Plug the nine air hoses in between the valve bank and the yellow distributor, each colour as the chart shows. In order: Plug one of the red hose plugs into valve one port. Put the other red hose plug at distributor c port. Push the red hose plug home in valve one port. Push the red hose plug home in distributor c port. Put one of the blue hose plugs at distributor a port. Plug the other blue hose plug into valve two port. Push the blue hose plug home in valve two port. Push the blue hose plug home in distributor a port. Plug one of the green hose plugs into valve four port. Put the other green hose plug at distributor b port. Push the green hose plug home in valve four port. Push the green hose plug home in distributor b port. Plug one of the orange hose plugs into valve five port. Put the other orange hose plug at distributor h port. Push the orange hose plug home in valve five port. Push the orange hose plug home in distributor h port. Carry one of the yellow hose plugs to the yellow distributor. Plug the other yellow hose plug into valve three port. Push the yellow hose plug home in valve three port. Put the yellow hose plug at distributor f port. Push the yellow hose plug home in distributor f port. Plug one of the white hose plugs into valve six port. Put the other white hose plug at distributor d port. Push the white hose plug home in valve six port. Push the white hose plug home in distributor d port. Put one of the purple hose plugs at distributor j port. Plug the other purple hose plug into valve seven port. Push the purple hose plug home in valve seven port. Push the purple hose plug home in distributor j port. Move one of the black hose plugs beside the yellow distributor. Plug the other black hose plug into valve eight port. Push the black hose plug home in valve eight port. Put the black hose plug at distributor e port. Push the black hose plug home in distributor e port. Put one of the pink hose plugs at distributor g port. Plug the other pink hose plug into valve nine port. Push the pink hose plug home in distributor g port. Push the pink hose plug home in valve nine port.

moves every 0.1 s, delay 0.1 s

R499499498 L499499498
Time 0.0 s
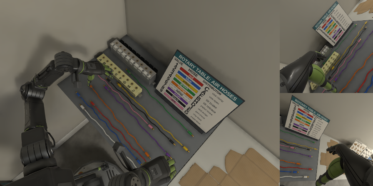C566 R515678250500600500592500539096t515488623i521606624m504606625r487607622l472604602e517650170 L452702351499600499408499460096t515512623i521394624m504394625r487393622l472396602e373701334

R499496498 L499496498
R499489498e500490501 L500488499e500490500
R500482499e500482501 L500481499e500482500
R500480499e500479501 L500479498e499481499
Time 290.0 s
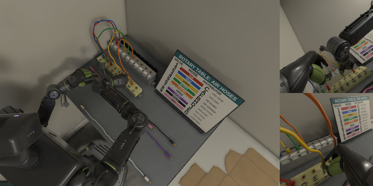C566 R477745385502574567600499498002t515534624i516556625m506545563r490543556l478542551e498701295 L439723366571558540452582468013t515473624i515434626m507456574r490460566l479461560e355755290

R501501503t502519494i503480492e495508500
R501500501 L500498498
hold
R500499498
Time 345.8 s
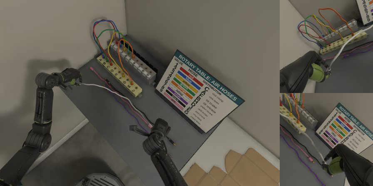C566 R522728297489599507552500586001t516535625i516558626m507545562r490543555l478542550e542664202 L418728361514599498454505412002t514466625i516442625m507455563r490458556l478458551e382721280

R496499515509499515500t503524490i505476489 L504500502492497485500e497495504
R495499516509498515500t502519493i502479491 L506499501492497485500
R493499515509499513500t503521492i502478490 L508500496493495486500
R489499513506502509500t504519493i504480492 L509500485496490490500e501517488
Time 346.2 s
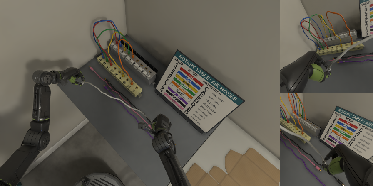C566 R519728305468593519550500587001t515535624i516558626m507545562r490543555l478542550e544669201 L422728361536593488460504408002t514466625i516442625m507455563r490458556l478458551e382721280

R484497510503505506500t503519493i503481492 L509500475499486494500e496527481
R482495510503506505500i503481492 L509500471501485495500t504479493r500499500e495528478
R482496510503506504500l501500501 L510501471501484495500t504476490i504522490e495525478
R483497510502505504500 L510501471500484495500t505472488i505526488e495521479
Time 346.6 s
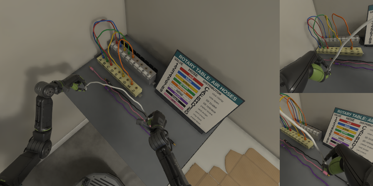C566 R512727310462589526557500582001t516535624i516558626m507545563r490543555l478542550e542670206 L427729350545589498483507402002t515465625i516442626m507455563r490457556l478458551e380733270

R484498510502505504500 L510501472499485495500t505468485i506530485e496518481
R484497511503506504500 L510501472499485495500t506466483i506534482e497515482
R484497510502505504500 L510501473500485496500t506463480i507537479e497513484
R487497507502504503500 L507500479500488497500i508537478e498509488
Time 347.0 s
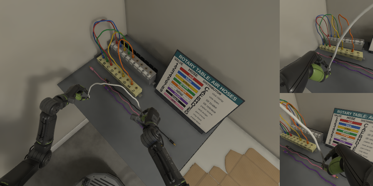C566 R505726316459585531563502578001t516535624i516558626m507545563r490543556l478542551e539671211 L431729339550586510508507401000t515464624i516442626m507455563r490457556l478458551e378741261

R491498504501503502500 L504500485500492497500e500505493
L502499492t507464481
Lt505471487i506530485r500499499
Lt504479492i504523490m500499499l500500499
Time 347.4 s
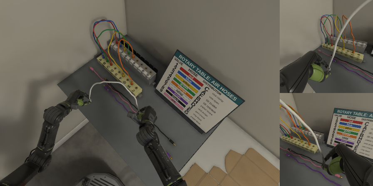C566 R503726317458584533565503576001t516535624i516558626m507545563r490543556l478542551e538672212 L433729335551585514516507401000t515464624i516442626m507455563r490457556l478458551e378742259

Lt503483494i503519493
hold
Lt504482493l501500501
hold
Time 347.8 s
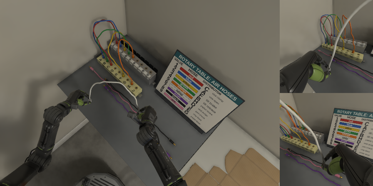C566 R503726317458584533565503576001t516535624i516558626m507545563r490543556l478542551e538672212 L433729335551585514515507401002t515465624i516441626m507454562r490456555l478458550e378742259

L498498500
hold
L499499499
Lt502482494i504520492m500501501
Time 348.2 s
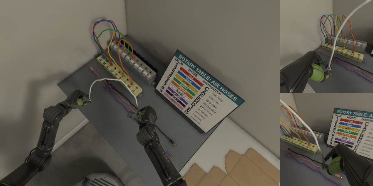C566 R503726317458584533565503576001t516535624i516558626m507545563r490543556l478542551e538672212 L432729335551585514515507401002t516465624i516441626m507454562r490456555l478458551e378742259

hold
B503501500
B510505500
B520509500
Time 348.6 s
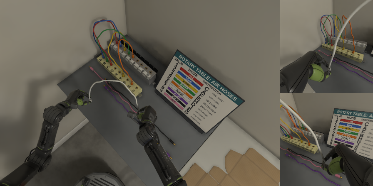C566 R503725318458584534565502576001t516535624i516558626m507545563r490543556l478542551e538672214 L433729336551585514515507401001t515465624i519442626m507455562r490456555l478458551e378742261

B529513499
Rt501518494i503480492 L499502504499500500500 B537516499
B542519500
R499499501 B546521500
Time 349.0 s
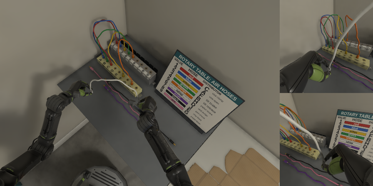C566 R503726333458584533565503576002t515535625i516558626m507545563r490543556l478542551e538672226 L433729351551585513515506401001t515465624i519442626m507455562r490456555l478458551e378742273

B549522499
B551522499
Lt504482493i500520491 B549522499
B546521499
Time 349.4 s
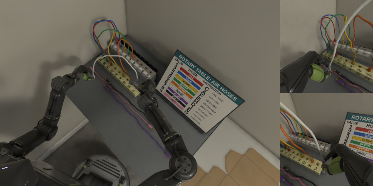C566 R504726360458585533565503576002t515535625i516558626m507545563r490543556l478542551e538672255 L434730378551585513515506401001t515465624i518442626m507455562r490456555l478458551e379742302

B542518499
Lt504481493i503518493 B536515500
B528513500
B519509500
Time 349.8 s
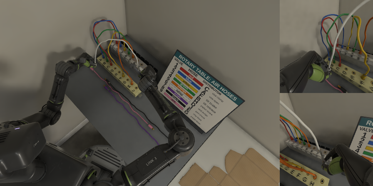C566 R504726378458585533566503576002t515535625i516558626m507545563r490543556l478542551e539672272 L434730396551585513515506401002t517466624i516442626m507455562r490456555l478458551e379742320

B510504500
hold
hold
hold
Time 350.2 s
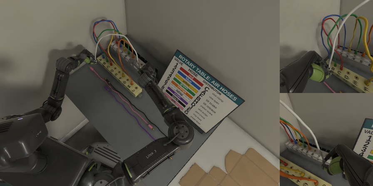C566 R504725380458585533565503576002t515535625i516558626m507545563r490543556l478542551e539671275 L434729399551585513515506401002t517465624i516442626m507455562r490456555l478458551e379742323

hold
hold
Lt501481493
hold
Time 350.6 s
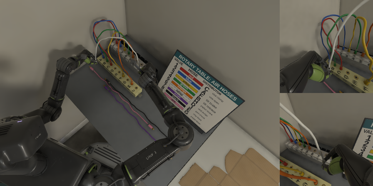C566 R505726380458584533565503576002t515535625i516558626m507545563r490543556l478542551e539672275 L434730399551585513515506401002t517465624i516442626m507455562r490456555l478458551e379742323

hold
hold
hold
hold
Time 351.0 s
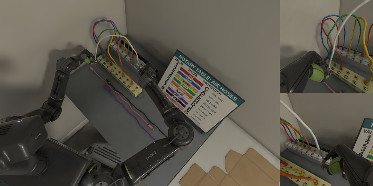C566 R505726380458584533566503575002t515535625i516558626m507545563r490543556l478542551e539672275 L434729398551585513515506401002t516465624i516442626m507455562r490456555l478458551e379742323

hold
hold
hold
hold
